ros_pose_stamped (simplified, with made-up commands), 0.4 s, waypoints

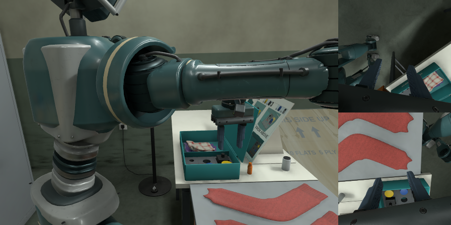R 330 -264 1023, 1 2 -100, -79 62 0, 49. L 331 266 1125, 0 0 -100, 99 -17 0, 50. Base. Camera -238 -556 1309, 69 66 -28, 69 -73 -3
right_pose: {position: {x: 0.3296, y: -0.2636, z: 1.0234}, orientation: {x: -0.437, y: 0.899, z: 0.006, w: 0.009}}
right_gripper: {position: 0.0485}
left_pose: {position: {x: 0.3314, y: 0.2661, z: 1.1250}, orientation: {x: -0.764, y: -0.646, z: -0.002, w: 0.001}}
left_gripper: {position: 0.0499}
base: {forward: 0.0000, left: 0.0000, turn_left: 0.000}

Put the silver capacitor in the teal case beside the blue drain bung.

right_pose: {position: {x: 0.3297, y: -0.2633, z: 1.0234}, orientation: {x: -0.437, y: 0.899, z: 0.005, w: 0.010}}
left_pose: {position: {x: 0.3315, y: 0.2668, z: 1.1250}, orientation: {x: -0.764, y: -0.646, z: -0.002, w: 0.001}}
base: {forward: -0.0091, left: -0.0318, turn_left: 0.084}
